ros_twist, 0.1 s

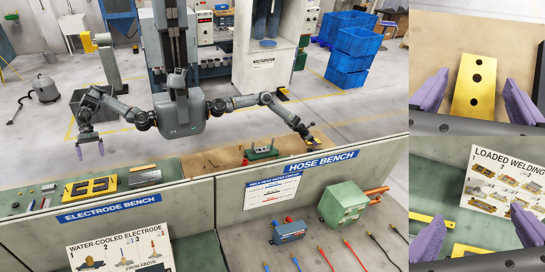R 301 -520 1253, 59 -1 -81, 34 -90 26, 94. L 168 991 873, 11 72 -68, 99 -15 0, 80. Base. Camera 1315 -181 2072, -76 19 -62, 27 96 -3

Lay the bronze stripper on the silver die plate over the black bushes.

right_twist: {linear: {x: 0.000, y: 0.000, z: 0.000}, angular: {x: 0.00, y: 0.00, z: 0.00}}
right_gripper: {position: 0.094}
left_twist: {linear: {x: -0.004, y: 0.002, z: 0.000}, angular: {x: 0.00, y: 0.00, z: 0.00}}
left_gripper: {position: 0.040}
cmd_vel: {linear: {x: 0.000, y: 0.000}, angular: {z: 0.00}}
